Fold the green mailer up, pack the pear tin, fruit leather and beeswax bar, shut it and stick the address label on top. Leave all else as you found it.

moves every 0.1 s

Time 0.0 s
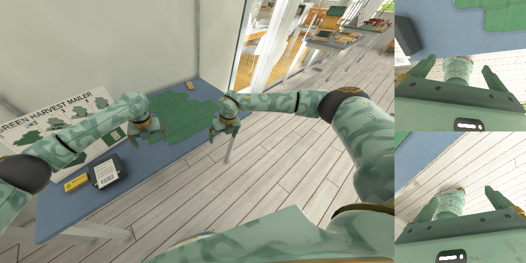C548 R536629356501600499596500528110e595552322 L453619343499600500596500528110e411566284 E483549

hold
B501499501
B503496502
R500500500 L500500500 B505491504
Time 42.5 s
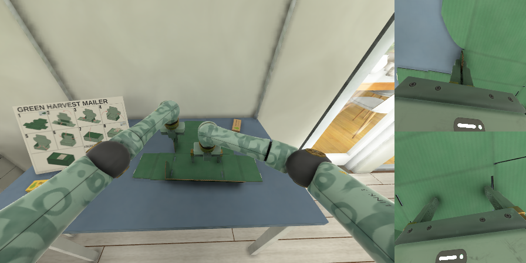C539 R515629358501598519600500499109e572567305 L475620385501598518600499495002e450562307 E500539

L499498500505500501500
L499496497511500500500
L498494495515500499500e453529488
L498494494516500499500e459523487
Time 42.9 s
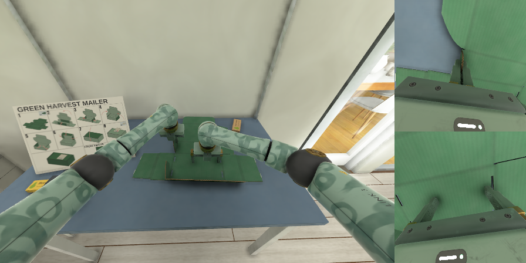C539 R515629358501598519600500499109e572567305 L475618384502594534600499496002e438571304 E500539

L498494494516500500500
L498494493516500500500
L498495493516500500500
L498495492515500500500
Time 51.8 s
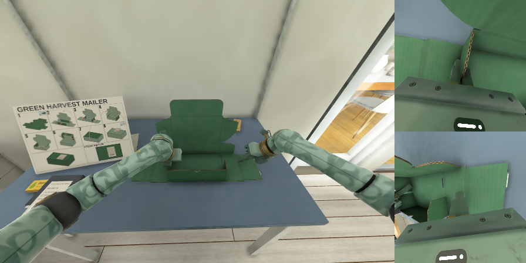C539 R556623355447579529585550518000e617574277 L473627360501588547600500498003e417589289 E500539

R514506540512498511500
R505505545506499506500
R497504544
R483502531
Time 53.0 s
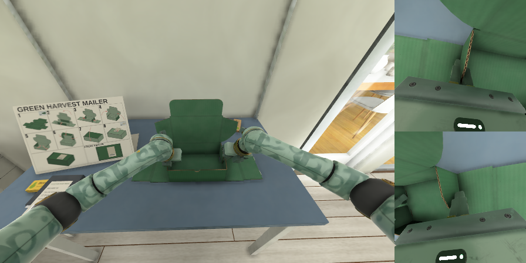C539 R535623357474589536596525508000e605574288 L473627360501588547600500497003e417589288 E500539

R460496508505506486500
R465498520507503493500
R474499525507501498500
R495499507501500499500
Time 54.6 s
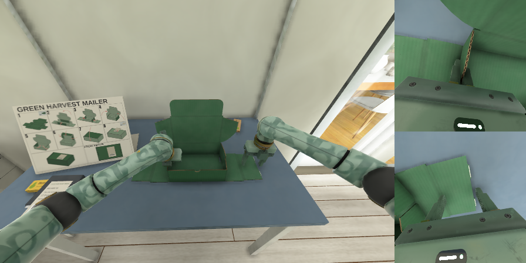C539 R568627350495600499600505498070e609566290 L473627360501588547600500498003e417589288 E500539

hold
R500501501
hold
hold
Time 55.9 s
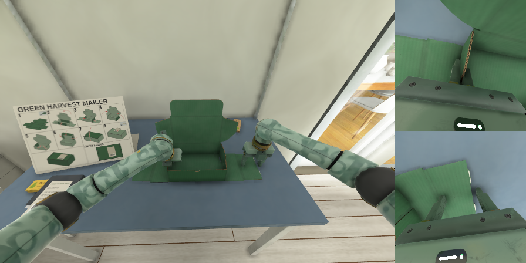C538 R569630352496600500600504499070e607568291 L473627360501588547600500498003e417589289 E500539

R489500501
R489501501
hold
hold
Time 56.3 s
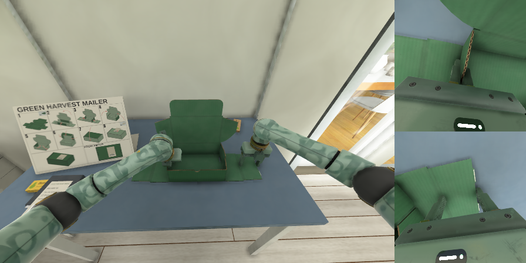C539 R566630352496600500600504499071e605568292 L473627360501588547600500498003e417589289 E500539

R493493501500499503500
R492485501500499504500
R490481501500500504500
R488482501
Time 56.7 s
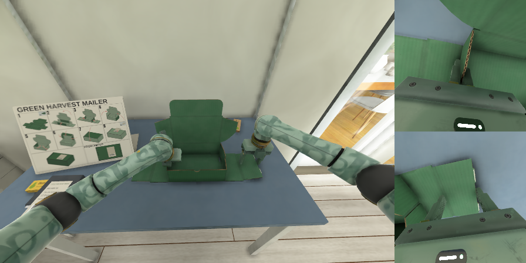C539 R565625352494600500600506500071e606566292 L473627360501588547600500498003e417589289 E500539

R486483500
R484484500
R481486500
R481488500
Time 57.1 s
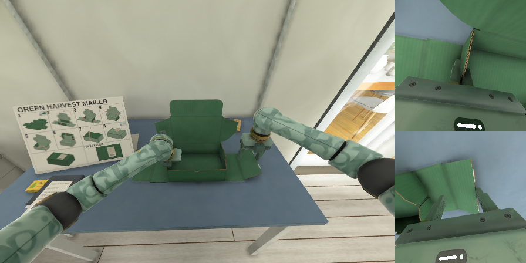C538 R562617352495600500600505500072e606562294 L473627360501588548600500498003e417589289 E500539

R485494500
hold
R494504501
hold
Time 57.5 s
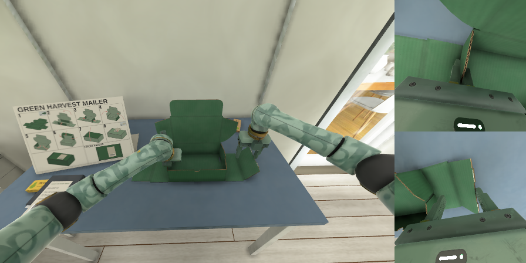C538 R559615352495600500600505500071e605561295 L473627360501588547600500498003e417589289 E500539

hold
R487499501500500504500
R481496501501500506496
R486501501505500509500
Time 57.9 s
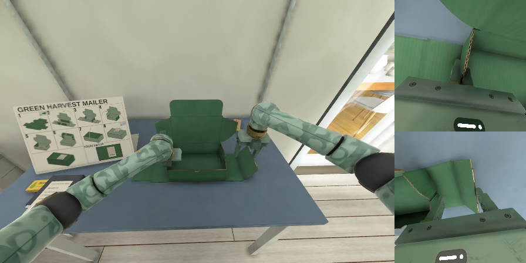C538 R557613352493600501600507499070e604560296 L473627360501588547600500498003e417589289 E500539

R496510502511501511468
R504517503517503510500
R504524503519503509479
R500524503512501507500
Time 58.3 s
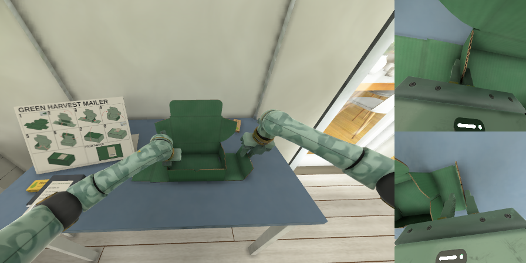C538 R558616353484596522599517499018e614566286 L473627361501588547600501498003e417589289 E500539

R500507504506501504481
R499500501
hold
hold
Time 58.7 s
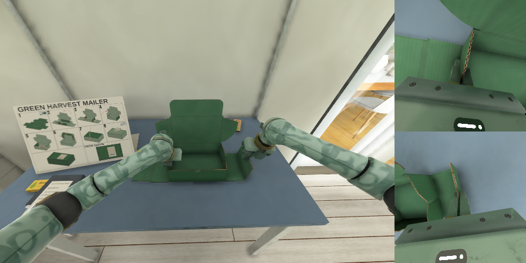C539 R559617353481594527598520500002e615567284 L473627360501588547600500498003e417589289 E500539

hold
hold
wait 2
R500502502
hold
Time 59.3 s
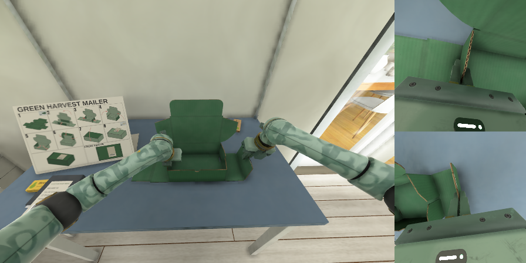C539 R559617353480594527598521500002e615568283 L473627360501588547600500498003e417589289 E500539

hold
hold
R497492502500501495500
R492482501500501490500
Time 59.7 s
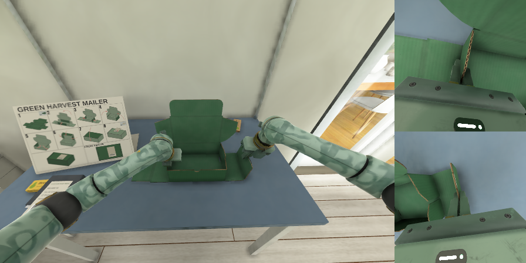C539 R558615353485595527599516500002e615567284 L473627360501588547600500498003e417589289 E500539

R488478501500501488500
R486479502501500489500
R484481502501500491500
R481482502501500491500
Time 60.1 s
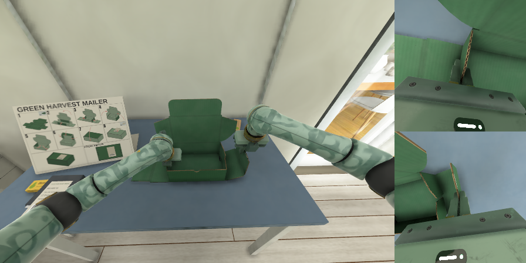C539 R553606353502596527600498500002e608561293 L473627360501588547600500498003e417589289 E500539

R479484501501500491500
R476485501501501491500
R476488502501501491500
R475491502501500491500
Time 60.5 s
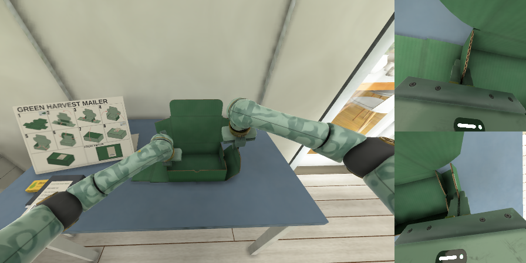C539 R545601353515595527599484500002e597554301 L473627360500588547600501498003e417589289 E500539

R475494502501500492500
R474497502501500492500
R474499502501500492500
R476501502502500494500
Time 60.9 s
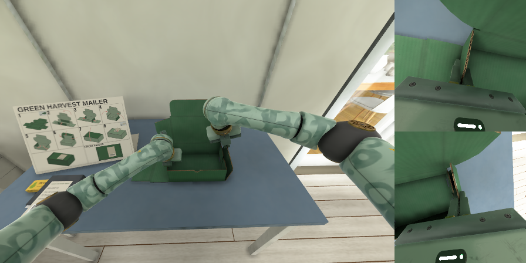C538 R534597353531591526595468500002e584548307 L473627360500588547600501498003e417589289 E500539

R484503502502500497500
hold
hold
hold
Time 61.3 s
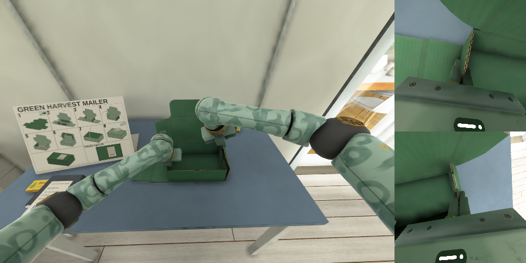C538 R532597353533591526594465500002e579546308 L473627360500588547600501498003e417589289 E500539

hold
R499504502502500502522
L500514500
hold
hold
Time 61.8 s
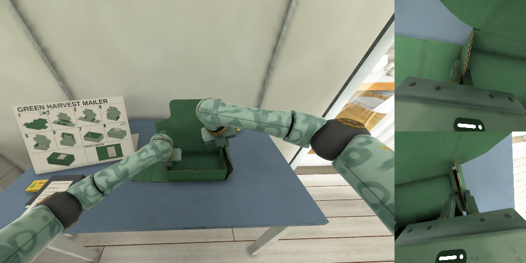C539 R532598353532591527594467500024e579547308 L473627360501588547600500498003e417589289 E500539

R501501502500500503500
R512500502500500514500
R525497502500500525500
R536495503501500530500
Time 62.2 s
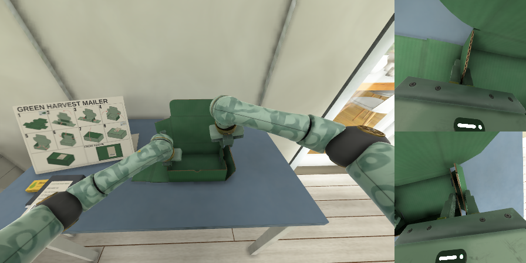C539 R537597353515595528599485500024e592551304 L473627360501588547600500498003e417589289 E500539

R538496504502500529503e562526462
R540498504502500526500e554523459
R542499503501500523500e546517459
R543499503501500522500
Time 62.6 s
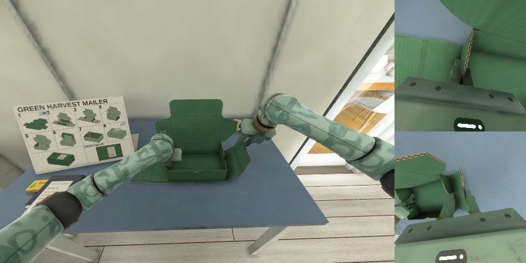C539 R554596354478593531597523500027e615560287 L473627360501588547600500498003e417589289 E500539

R541502503501500521500
R533514503501500519500
R523527503501501517507
R510536503501501513500
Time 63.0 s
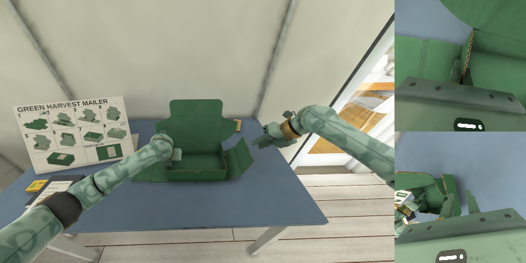C539 R568601355454582533587549500034e625565273 L473627360501588547600500498003e417589289 E500539

R498537503501501510508
R483524502
R472508501500500502509
R468496501
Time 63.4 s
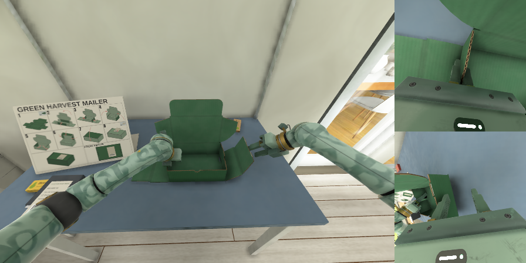C539 R563610355446577534582557500051e623571272 L473627360501588547600500498003e417589289 E500539

R469492501500500500514
R469491501
R467493500500500500509
R466496500
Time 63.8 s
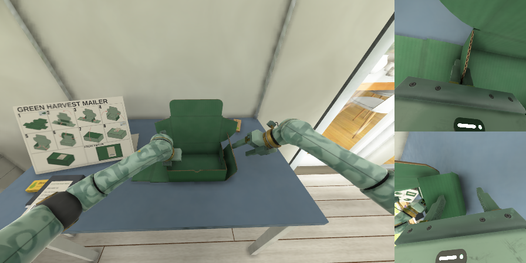C539 R550607355446577534582557500074e619572277 L473627360501588547600500498003e417589289 E500539

R467499501500500499504
R469501501
R471503501500500498500
R473505501500500498500
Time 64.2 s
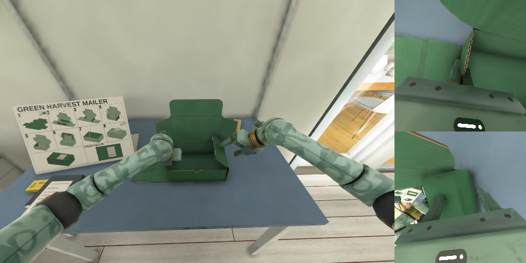C539 R537607355448578535583556500078e612574283 L473627360501588547600500498003e417589289 E500539

R475505501500500498500
R484504500
hold
hold
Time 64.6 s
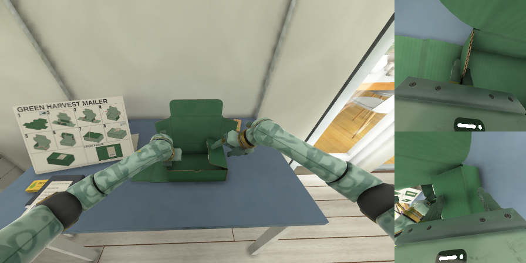C539 R530608355449579535584554500078e608575286 L473627360500588547600501498003e417589289 E500539

hold
R495508503500499494500
R490515504500498488493
R491518504500499484500
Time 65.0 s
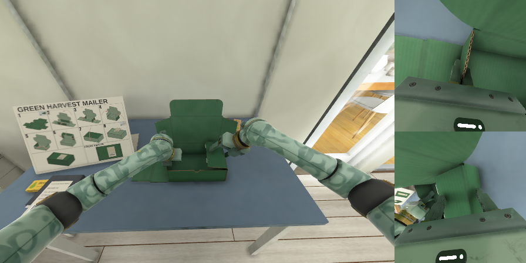C539 R528612356457584534589545501071e605575288 L473627360501588547600500498003e417589289 E500539

R497519503500500483497
R500519502500500483500
R502519501500500483491
R504518501500500483500
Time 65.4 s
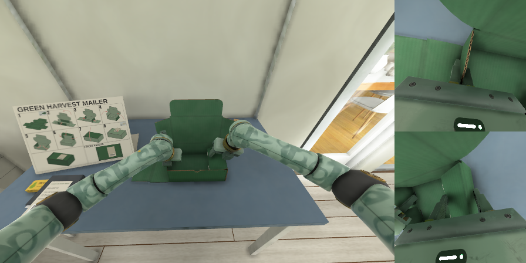C539 R528619356479592534598522501059e598574294 L473627360501588547600500498003e417589289 E500539

R505517502500500483490
R508513503502501484488
R508511504504501487466
R509509506507500492500
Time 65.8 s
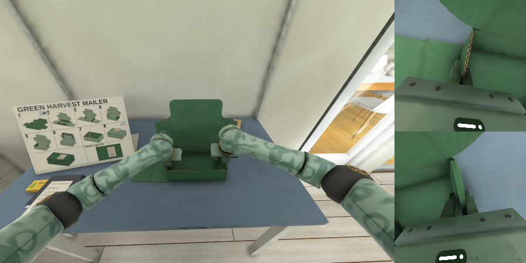C538 R532623357499593538600501501018e592573297 L473627361500588547600501498003e417589289 E500539

R504507507508500497500
R503507507506500499500
hold
hold
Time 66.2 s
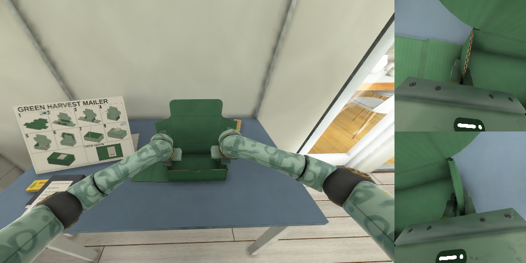C538 R533624358500590544600499502016e593574296 L473627360500588547600500498003e417589289 E500539

hold
R501503503
hold
hold
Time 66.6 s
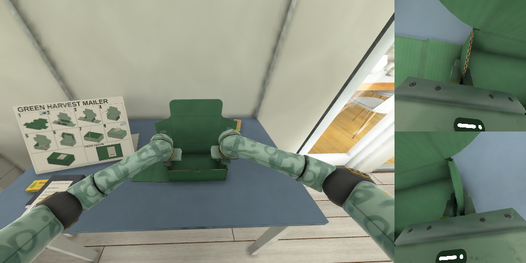C538 R533624358500590544600499502016e593574296 L473627360500588547600500498003e417589289 E500539

R502503502
R503503502500500500497
R504503502499500500496
hold
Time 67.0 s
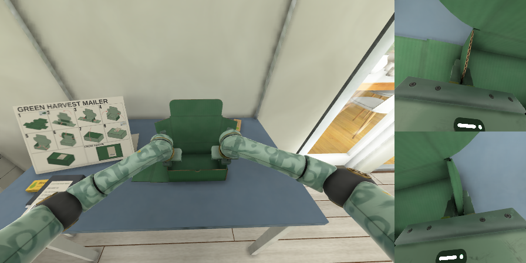C539 R533625358500590544600500502013e594574295 L473627360500588547600500498003e417589289 E500539

R502502502500501500500
R502502502500501500497
hold
hold
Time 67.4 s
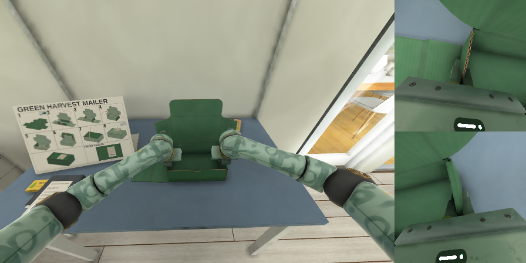C539 R533625358500590544600500501011e594574295 L473627360500588547600500498003e417589289 E500539

hold
hold
hold
hold
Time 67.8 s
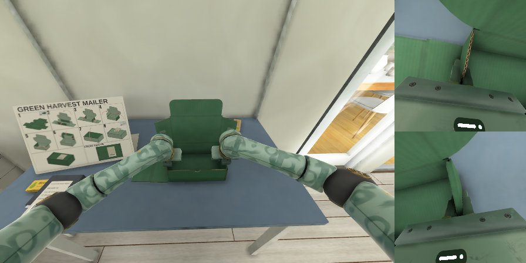C539 R533625358500590544600500501011e594574295 L473627360500588548600500498003e417589289 E500539

R501502502500500500497
hold
R501507502
R501514502
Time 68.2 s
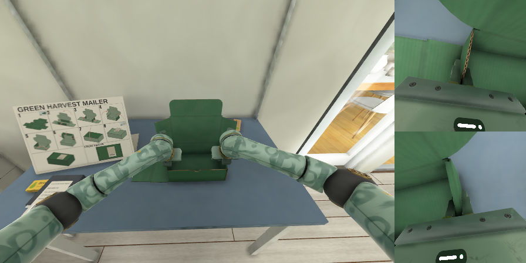C538 R534625358500590544600500502009e594575295 L473627361500588548600501498003e417589289 E500539

R501517502
R501516502499501500496
R501516502499501500508
R501518502
hold
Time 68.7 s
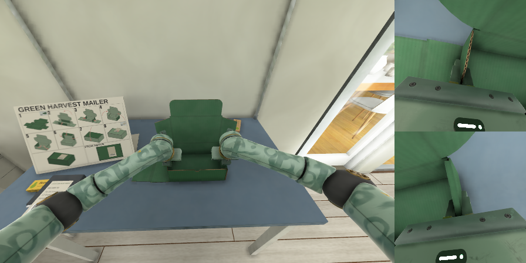C538 R534626359500589545600499502008e594575296 L473627361500588548600501498003e417589290 E500539

hold
hold
hold
hold
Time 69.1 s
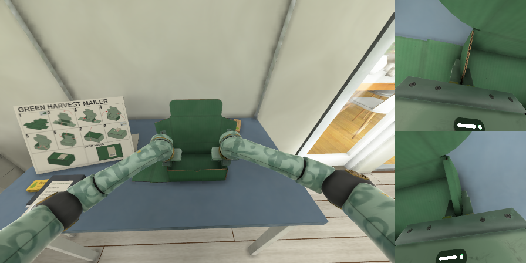C538 R534627358500590543600499501009e593575296 L473627361500588548600500498003e417589289 E500539

R500515502501500500490 L506512499500500500490
L511509499
L512504499
L510497499501501499513
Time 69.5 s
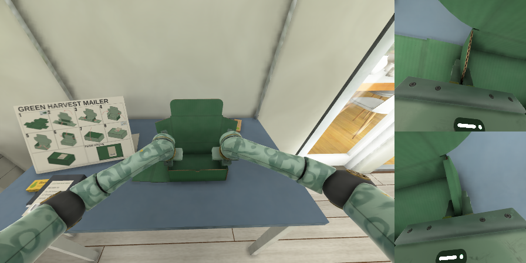C538 R534627358500590543600499501009e594575295 L474627361499588547600501501002e419589290 E500539

L506489499
L498480500500502500500
R501514502 L494467503495499500500
L493458503490497499500
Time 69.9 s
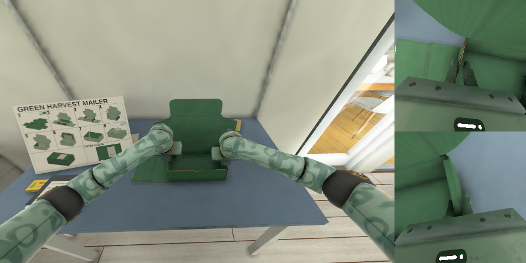C538 R534627358500590543600499502009e594575295 L473616360500590543600500500015e419586292 E500539

L485464498486498499500
L473477491483499500511
L462491487482499500500
L458501486482500499515
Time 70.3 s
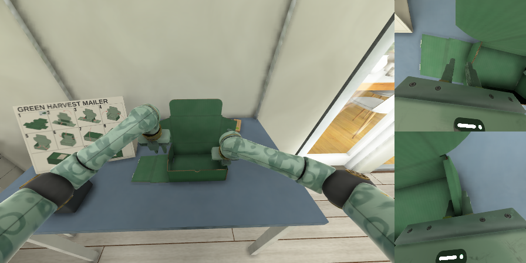C538 R534627358500590543600499502009e594575295 L463607356500597525600500502026e414577296 E500539

L456514489484500498500
L456524492486500498515
L459531495489500498500
L465534496491500498513
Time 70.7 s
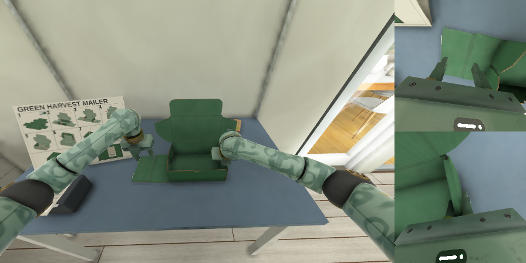C538 R534627358500590543600499502009e594575295 L444617352504600504600496502069e405577291 E500539

L477534498494500498500
L489531500
L497520501
hold
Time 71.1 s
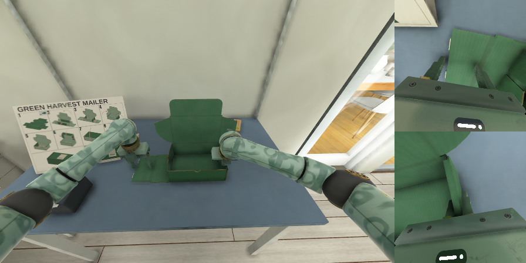C538 R534627358500590543600499502009e594575295 L439627351505600501600495502070e404581287 E500539

hold
hold
L500504502
L500507502499499501500
L500508502
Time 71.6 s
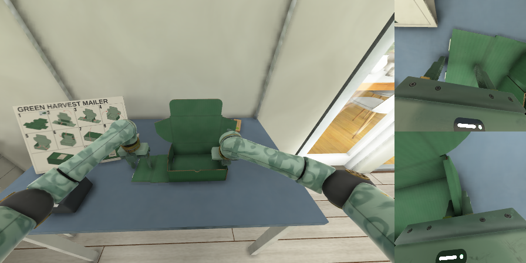C538 R534627358500590543600499502009e594575295 L439628351505600500600495503070e404581287 E500539

L500506502
hold
hold
L503502502500500498500
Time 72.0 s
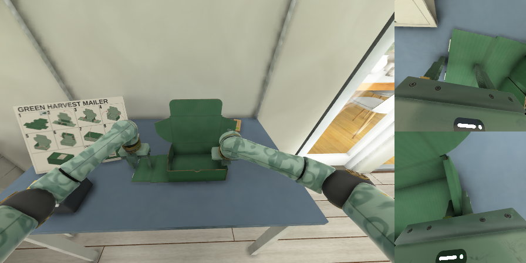C538 R534627358500590543600499502009e593575295 L439628352504600500600496503070e405582288 E500539

L506501502
L509501502
L510501502
L507501502
